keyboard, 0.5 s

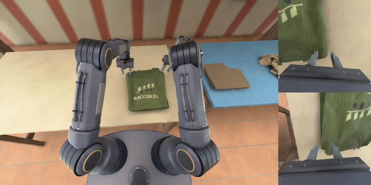R 191 612 560, -23 97 -2, -96 -23 -17, 44. L -92 623 548, 0 100 0, -100 0 5, 44. Base. Camera 732, 0 86 52, 100 0 0

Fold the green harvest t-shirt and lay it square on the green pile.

R> f8 s1 k1 e6 j1 L> d2 f10 s1 q5
